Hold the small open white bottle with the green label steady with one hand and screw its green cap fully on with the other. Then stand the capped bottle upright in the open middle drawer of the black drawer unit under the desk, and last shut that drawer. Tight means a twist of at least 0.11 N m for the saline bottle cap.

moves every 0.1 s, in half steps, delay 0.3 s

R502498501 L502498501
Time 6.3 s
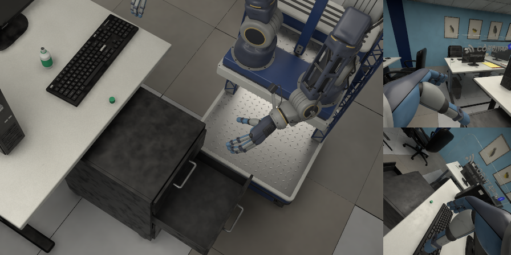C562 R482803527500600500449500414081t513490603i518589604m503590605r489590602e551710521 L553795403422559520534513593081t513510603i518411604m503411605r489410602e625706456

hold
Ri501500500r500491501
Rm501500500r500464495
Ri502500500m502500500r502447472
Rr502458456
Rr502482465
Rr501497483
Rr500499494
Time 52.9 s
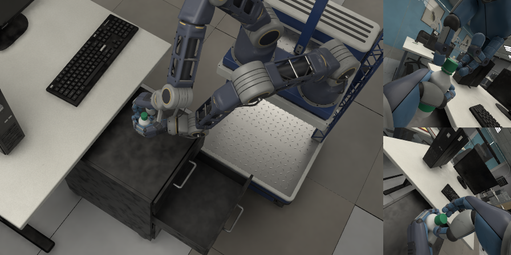C562 R485829433500600498414501550034t512516604i520563605m505563605r492534555e528725478 L477844438419514557557501582000t514464601i519456602m503462601r491461599e562767429

hold
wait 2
R501498498
R499500497
hold
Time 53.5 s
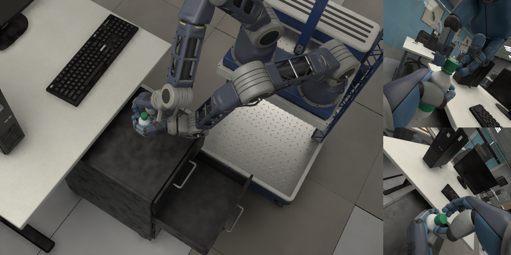C562 R485829434500600498414501550034t512516604i520563605m505563605r492534555e528725478 L477844438419514557557501582000t514464601i519456602m503462601r491461599e562767429

hold
hold
Rt500504500i500495500m500496500
hold
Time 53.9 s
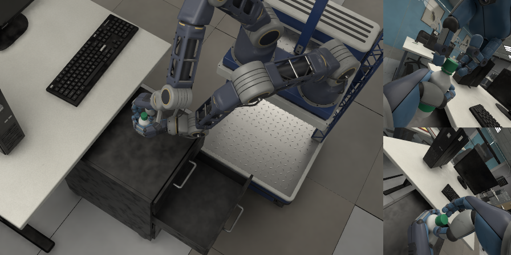C562 R485829433500600498414501550034t512516604i520563605m505563605r492534555e527726478 L477844438419514557557501582000t514464601i519456602m503462601r491461599e562767429

Rt500504500i500495500m500495500
Rt500504500i500495500m500495500
Ri500495500m500496500
Rt500504500i500495500m500495500
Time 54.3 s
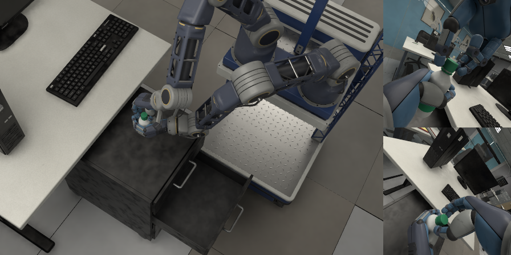C562 R485829433500600498414501550028t513518604i520559605m505560605r492534555e527726478 L477844438419514557557501582000t514464601i519456602m503462601r491461599e562767429

Rt500504500i500495500m500495500
Rt500504500m500495500
Rt500499500i499500500m500495500
Rt500505499i499497499m500498499
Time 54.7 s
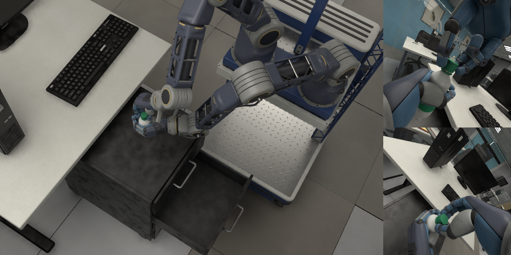C562 R485829433500600498414501550019t513522604i520554605m505554605r492534555e527726478 L477844438419514557557501582000t514464601i519456602m503462601r491461599e562767429

Rt501512497i499494498m500497498r500500498
hold
Ri499494498m500496498r500500498
Rt501511497i499493498m500495498r500500498
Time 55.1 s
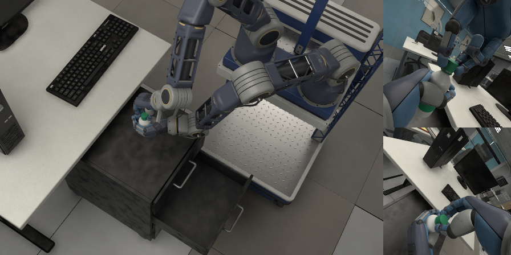C562 R485829433500600498414501550017t512522605i520552606m505551606r492534555e527726478 L477844438419514557557501582000t514464601i519456602m503462601r491461599e562767429

Rr500500498
Rt501512497r500500498 Lt503485494i498509496r500502498
hold
Ri498492498m500495498r500500498 Lt501492497i499505498m500501500r500501500
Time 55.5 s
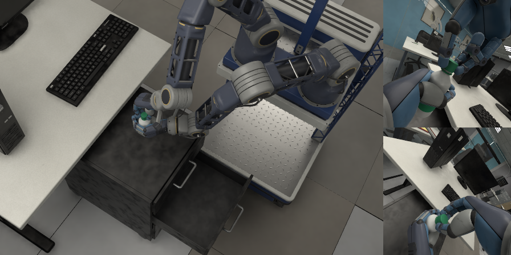C562 R485829433500600498414501550015t512524604i520552605m505551605r492534553e527726478 L477844438419514557557501582000t514464601i519456602m503462601r491461599e562767429

Rm500494498r500500498 Lt500499500i501500500m500499500r500499501
Rt502513496r500500498 Lt500502500i502498500m500498500r500497501
Rr500501498 Lt500503500i501496500m500495500r500496501
Lt499511501i501488502m499483503r499482502
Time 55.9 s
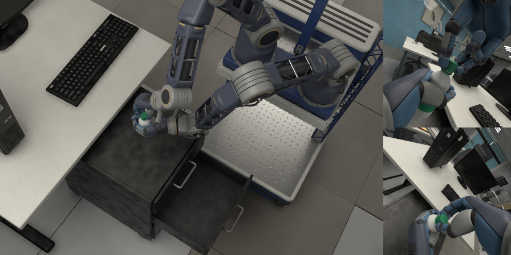C562 R485829433500600498414501550014t512524604i521552606m505551605r492534551e527726478 L477844438419514557557501582000t514464601i517456602m503462601r491462598e562767429

Ri498491497 Lt499528502i501471503m499473504r499469502
Rr500501499 Lt499537500i499466501m500470503r500469502
Lt499524500i498482500m500479501r500481501
Lt499507500i498496500m501488501r500492500
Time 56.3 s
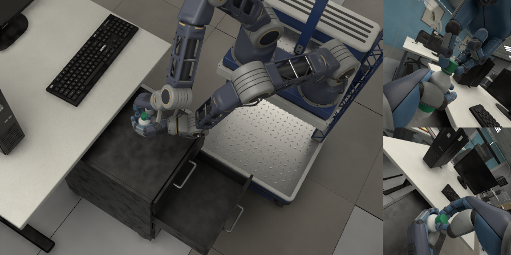C562 R485829433500600498414501550014t512525604i520552606m505551605r492535548e527726478 L477844438419514557557501582005t514470602i519450603m503455602r490454600e562767429

Lt500497501
Rt502515496m500494497
Li500501500
Rt502515495
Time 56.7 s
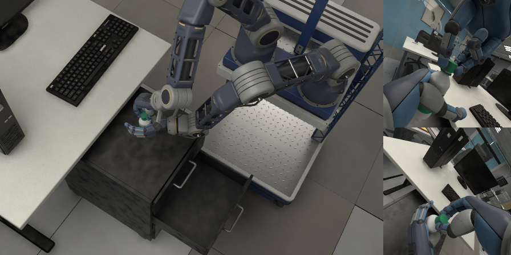C562 R485829433500600498414501550014t513524604i520552606m505551605r492536547e527726478 L477844438419514557557501582065t512501604i518422605m503425605r490424602e562767429

Ri498490497
hold
L512496494
L530492482e510488492
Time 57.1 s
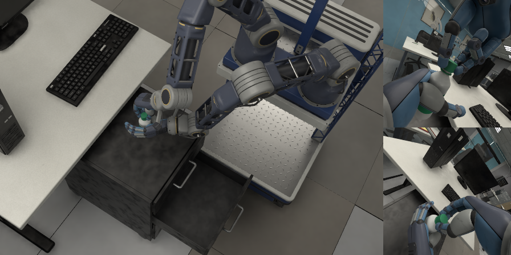C562 R485829433500600498414501550014t513524604i520552606m505550605r492536547e527726478 L477844438419514557557501582062t513498604i518423605m503424606r490423602e562767429

L551488465
L570486451
L581484442500498500500
L584484439500494500500e538472463
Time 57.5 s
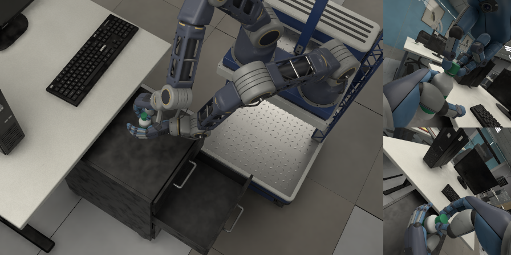C562 R485829433500600498414501550014t513524604i520552606m505550605r492536547e527726478 L480844437419514557557501582062t513498604i518424605m503424606r490423602e563766428

L582482435500490500500e537474467
L579482431500486500500e539476468
R512496496 L577482427500480500500
R531492487 L576480429499478502500
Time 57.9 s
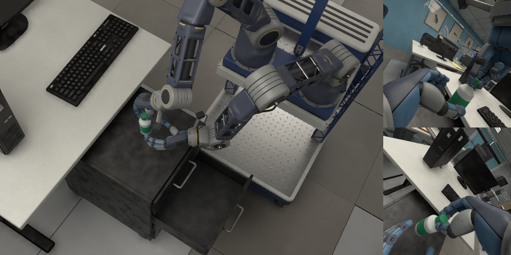C562 R485829433500600498414501551014t513524604i520552606m505550605r492536547e527726478 L496841424417515555555501583062t513498604i518424605m503424606r490423602e571760421

R552500478502500501500 L576480429499478502500
R567516471503498502500 L576482429500480500500e541480475
R577534466503494499500 L574482427500480500500e542480478
R581546464501490498500 L574480427500478500500e544480479
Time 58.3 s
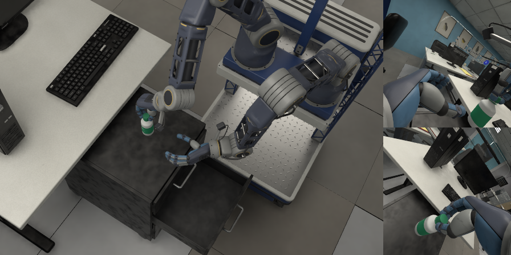C562 R488829432500600498414501550014t513524604i520552606m505550605r492536547e528725477 L513837409411515543543501590062t513498604i518424605m503424606r490423602e580754414

R584550463500488500500e500532447 L576480429500478500500e542484481
R584552463499486502500e501534442 L576482429500478500500e541486480
R584552463500484500500e507538437 L574482427502478501500e542486481
R585552464500484500500e513540436 L574482427499478502500e543488484
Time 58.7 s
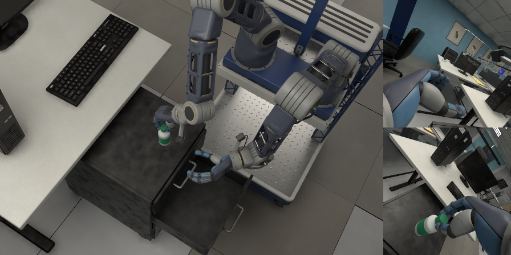C562 R504836425500600500412500547014t513524604i520552606m505550605r492536547e530728468 L529833392405515528528501596062t513498604i518424605m503424606r490423602e590750409

R584552463500484500500 L574482427499478502500e542488485
R584552463500484500500 L573480429500478500500e541486490
R581556464500484500500 L573480429500478500500e540486488
R576564467498484499500 L574482427500478500500e538488490
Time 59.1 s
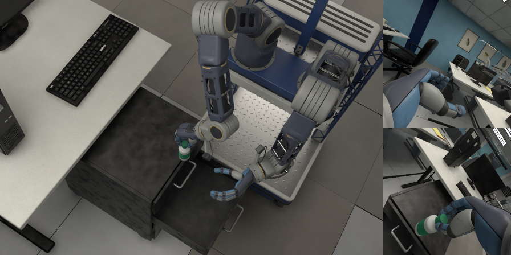C562 R522848416500600500407500536014t513524604i520552606m505550605r492536547e532736455 L546830376402514512512501599062t513498604i518424605m503424606r490423602e599746405

R565574472498484499500 L572482431500480500500e536490491
R555584477500484500500 L566484436500482500500e532492493
R542590481500484500500 L554486450500484500500
R532596486498484499500 L538490466500488500500
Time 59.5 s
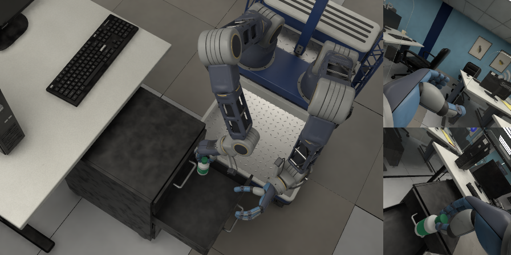C562 R540861408500600500403500525014t513524604i520552606m505550605r492536547e537748441 L562826359401514495495501600062t513498604i518424605m503424606r490423602e608743403

R526600491497484501500 L524492480500492500500
R525600493499486502500
R523592492500486500500e517588473
R520582492500486500500 L499498502
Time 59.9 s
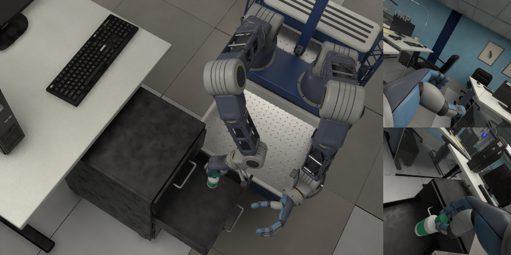C562 R549881404500600500401500513014t513524604i520552606m505550605r492536547e543765428 L574824347402514484484501599062t513498604i518424605m503424606r490423602e614742401

R515564496498490499500
R511544495t500515495
R506526499
hold
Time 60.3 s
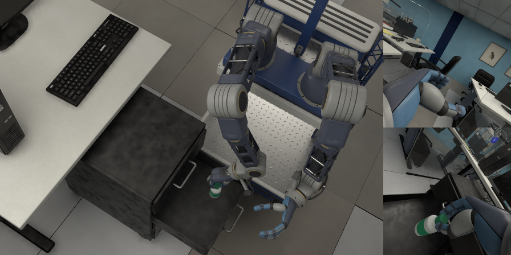C562 R554902402500600501400500502014t513524604i520552606m505550605r492536547e547784422 L575823346403514482482501598062t513498604i518424605m503424606r490423602e615742401

R502500501
hold
hold
hold
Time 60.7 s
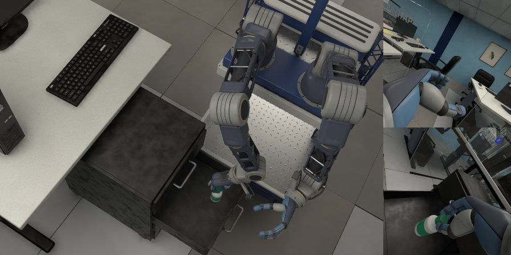C562 R556909401500600500400500501014t512524604i520551606m505551605r492536547e549790421 L575823346403514482482501598062t513498604i518424605m503424606r490423602e615742401

Rt503515495
hold
hold
hold
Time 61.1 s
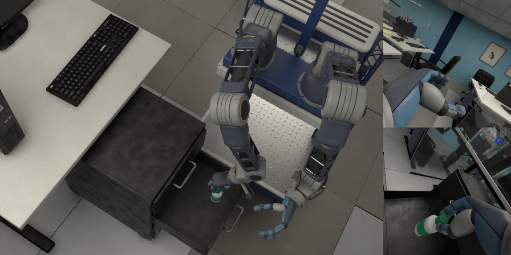C562 R556909401500600500400500500014t512524604i520551606m505551605r492536547e549791420 L575823346403514482482501598062t513498604i518424605m503424606r490423602e615742401

hold
R498518499499500502500
R498544496498500503500
R498568496494500505500
